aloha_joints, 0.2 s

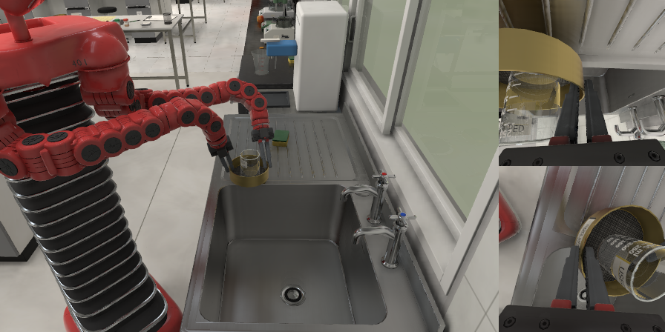R joints -37 31 -22 1 5 -26 110, 306 467 969, -2 30 -95, 49 83 25, 8. L joints 135 24 -36 3 26 -32 -92, 383 590 960, 57 -34 -75, 52 85 0, 7. Torso joints 715. Camera 1174 -209 1732, -61 55 -57, 68 73 -3
[2.351, 0.426, -0.624, 0.044, 0.448, -0.567, -1.608, 0.09, -0.649, 0.535, -0.386, 0.012, 0.090, -0.448, 1.926, 0.10, 0.715]

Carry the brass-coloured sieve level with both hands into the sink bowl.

[2.245, 0.403, -0.640, 0.057, 0.386, -0.575, -1.575, 0.00, -0.578, 0.531, -0.377, 0.023, 0.103, -0.476, 1.951, 0.00, 0.716]
